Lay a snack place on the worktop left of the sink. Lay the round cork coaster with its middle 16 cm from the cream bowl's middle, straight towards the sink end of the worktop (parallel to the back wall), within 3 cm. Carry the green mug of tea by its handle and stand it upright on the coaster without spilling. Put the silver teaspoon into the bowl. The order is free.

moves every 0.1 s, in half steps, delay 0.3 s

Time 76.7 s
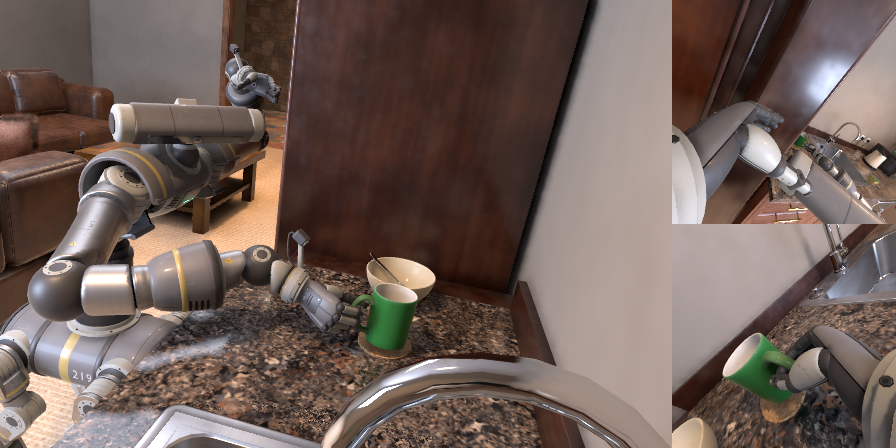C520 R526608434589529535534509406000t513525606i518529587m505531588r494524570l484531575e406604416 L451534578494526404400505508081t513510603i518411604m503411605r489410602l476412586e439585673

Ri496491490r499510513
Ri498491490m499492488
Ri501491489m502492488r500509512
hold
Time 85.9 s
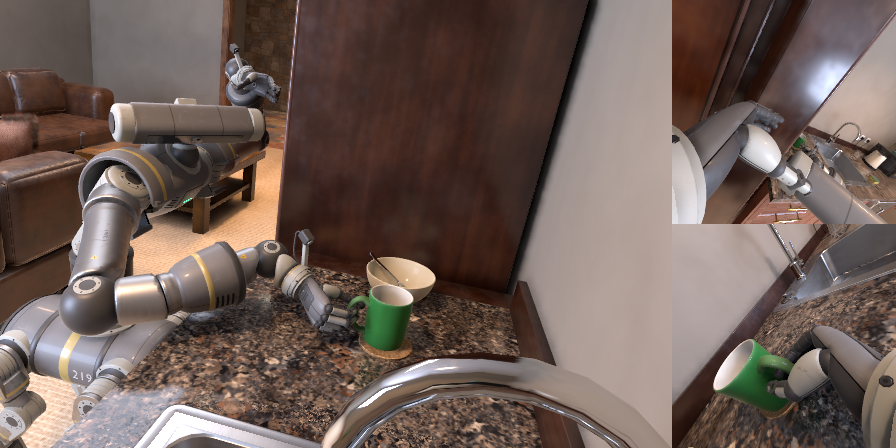C520 R525612437597524508504518402001t512517604i517528591m504532591r495525570l484530575e415612419 L451534578494526404400505508081t513510603i518411604m503411605r489410602l476412586e439585673

Ri500507505m498511508r497507512
Ri500501503m499508505r499508511
Ri500508506m498515509r500509509
Ri500517508m499516507r501508505
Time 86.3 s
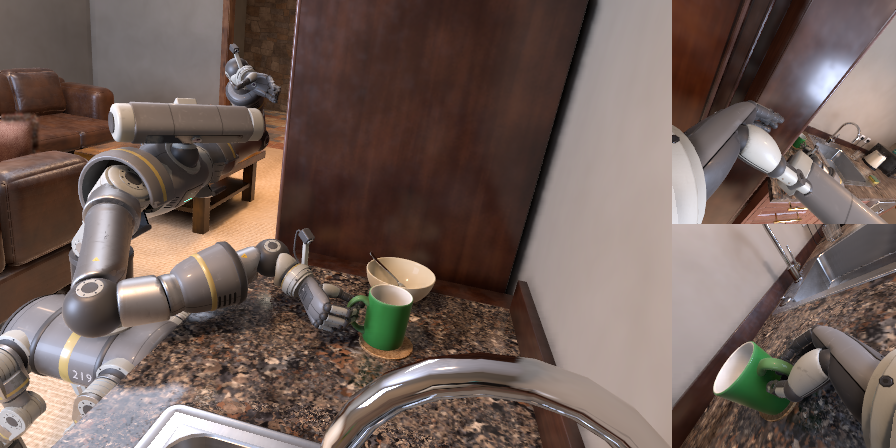C520 R525611437597524506502517402004t512516604i517535594m504533597r491523572l483531576e416613420 L451534578494526404400505508081t513510603i518411604m503411605r489410602l476412586e439585673

Ri501517507m500517506r501504501
Ri501518505m500514502r502498495
Ri501517503m499513501r503494491
Ri500513501m499508500r502494494
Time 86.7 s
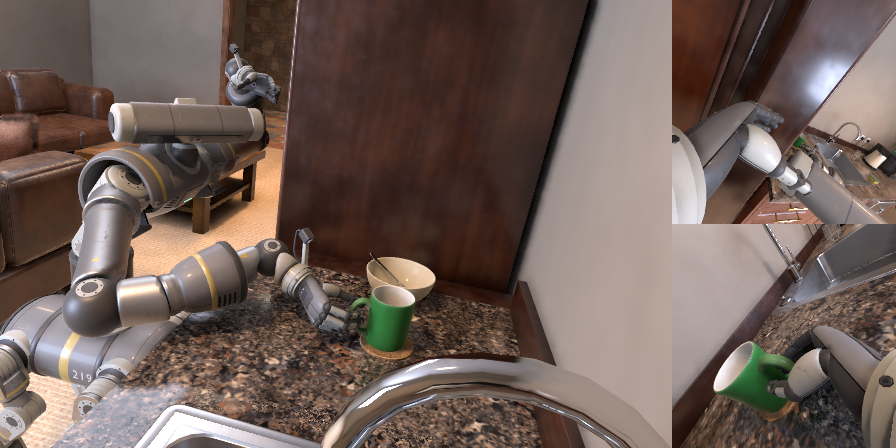C520 R525611437597524506502517402017t512516604i517544601m502548606r491531579l482531577e416613420 L451534578494526404400505508081t513510603i518411604m503411605r489410602l476412586e440585673

Rm500505499r500497498
Rm501502498
Rm501502498
hold
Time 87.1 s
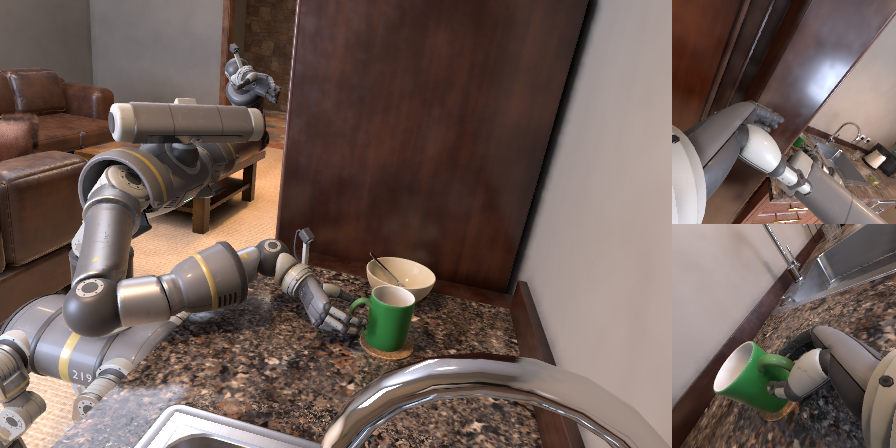C520 R525611437597524506502517402037t513516604i518567606m502565608r494527572l484530575e416613420 L451534578494526404400505508081t513510603i518411604m503411605r489410602l476412586e440585673

Ri500499500
hold
hold
R490498500
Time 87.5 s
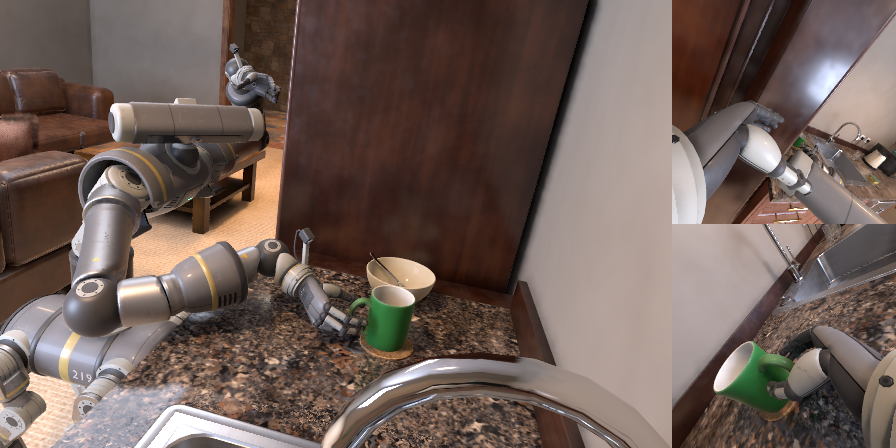C520 R525611437597524506502517402039t513516604i517568605m503567605r493526573l484530575e416613420 L451534578494526404400505508081t513510603i518411604m503411605r489410602l476412586e439585673

R477496498e481508496
R459490495e465512494
R446488495e451498489
R444468485500496500500e439470482
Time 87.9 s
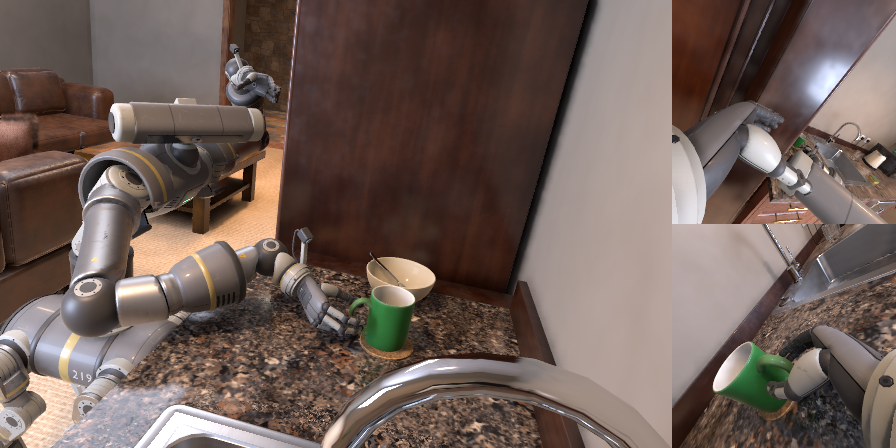C520 R523611437597524506502517402038t513516604i517567605m503567605r493526573l484530575e415613420 L451534578494526404400505508081t513510603i518411604m503411605r489410602l476412586e439585673

R449444472500488500500
R456428462500484500500
R461422459500482500500
R469426462500482500500
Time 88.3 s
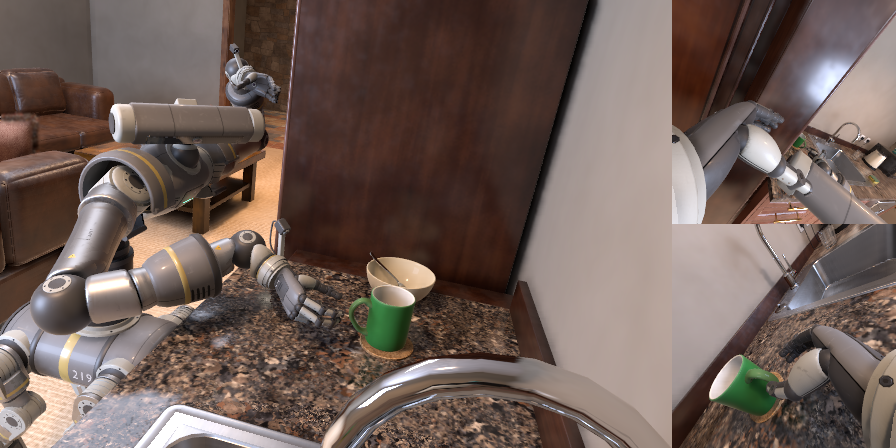C520 R512606435597524509504517402038t513516604i517567605m503567605r493526573l484530575e405611417 L451534578494526404400505508081t513510603i518411604m503411605r489410602l476412586e439585673

R472438467500486500500
R477450473500488500500
R483462480500490500500
R490476487
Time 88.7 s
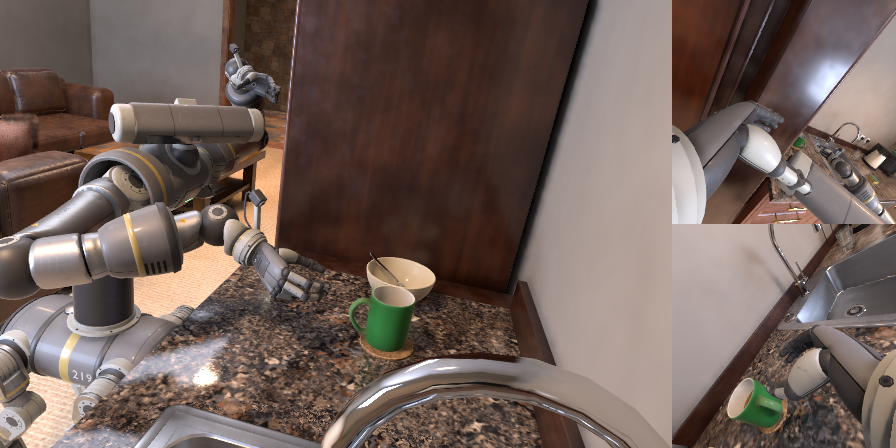C520 R504590427595524521517517403038t513516604i517567605m503567605r493526573l484530575e389596415 L451534578494526404400505508081t513510603i518411604m503411605r489410602l476412586e439585673

hold
hold
hold
R500500500
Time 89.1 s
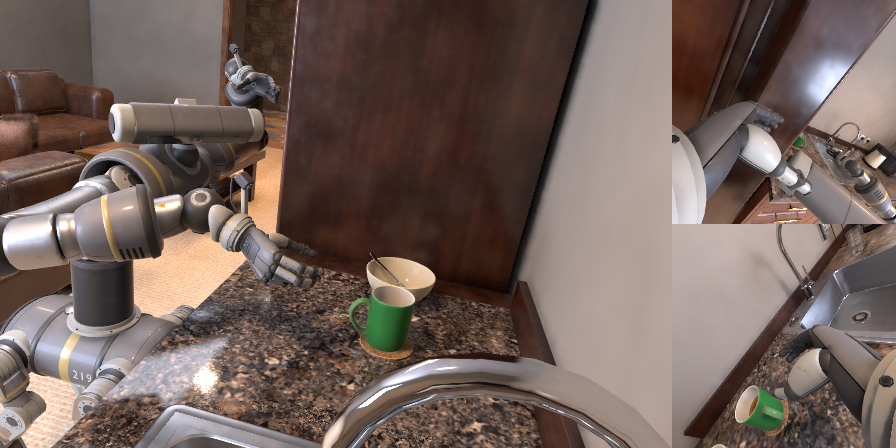C520 R501583423594524526522517404038t513516604i517567605m503567605r493526573l484530575e381589415 L451534578494526404400505508081t513510603i518411604m503411605r489410602l476412586e439585673

hold
hold
hold
hold
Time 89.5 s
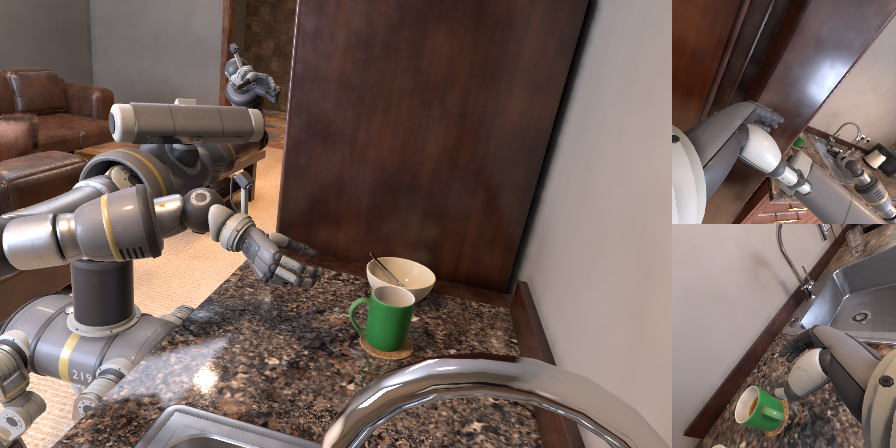C520 R501583423594524526522517404038t513516604i517567605m503567605r493526573l484530575e381589415 L451534578494526404400505508081t513510603i518411604m503411605r489410602l476412586e439585673

hold
hold
hold
hold
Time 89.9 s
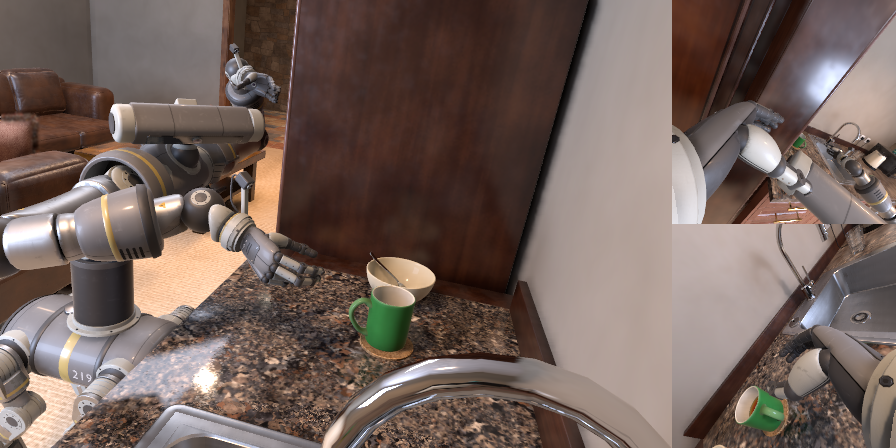C520 R501583423594524526522517404038t513516604i517567605m503567605r493526573l484530575e381589415 L451534578494526404400505508081t513510603i518411604m503411605r489410602l476412586e439585673

hold
hold
hold
hold
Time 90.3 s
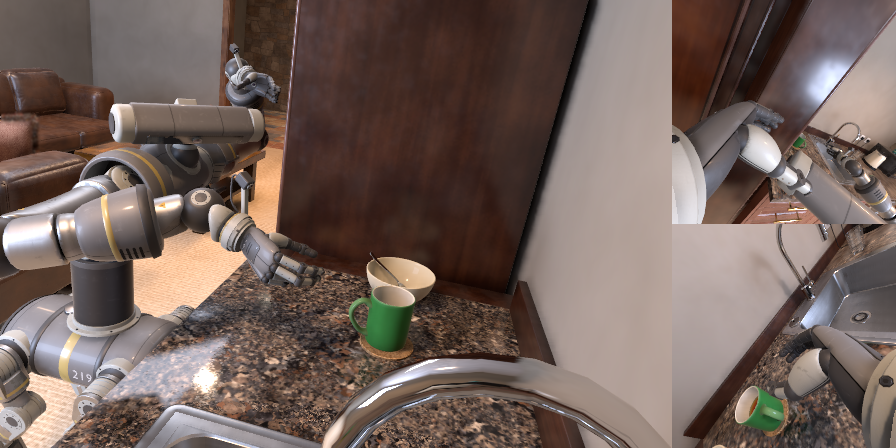C520 R501583423594524526522517404038t513516604i517567605m503567605r493526573l484530575e381589415 L451534578494526404400505508081t513510603i518411604m503411605r489410602l476412586e439585673

hold
hold
hold
hold
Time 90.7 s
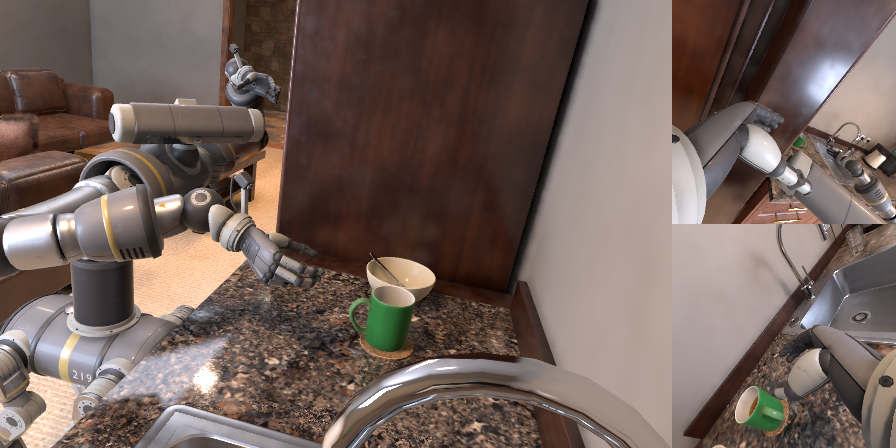C520 R501583423594524526522517404038t513516604i517567605m503567605r493526573l484530575e381589415 L451534578494526404400505508081t513510603i518411604m503411605r489410602l476412586e439585673

done
